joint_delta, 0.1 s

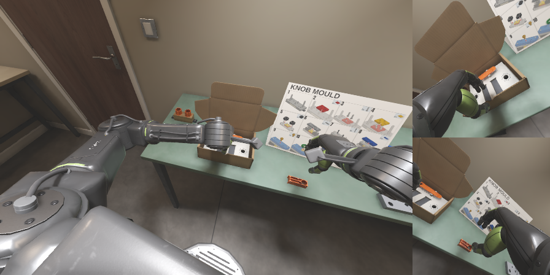R joints 64 51 -61 134 40 -88 64, 450 -149 1041, 18 3 -98, 97 14 19, 44, tips 15 17 125, 24 76 126, 7 76 126, -10 41 66, -22 39 59. L joints 61 37 -73 121 28 -96 81, 471 115 947, 8 1 -100, -99 -14 -8, 34, tips 15 -23 124, 24 -71 125, 6 -71 125, -10 -40 66, -22 -39 59. Torso joints 455. Base. Head 24 48. Camera 95 31 1422, 61 27 -75, 41 -91 0

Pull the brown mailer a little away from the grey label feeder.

R500500500500500500500500t500500500i500500500r500500500l500500500 L489498493492487509501501t500500500i500501500m500500500r500500500l500500500 E500500
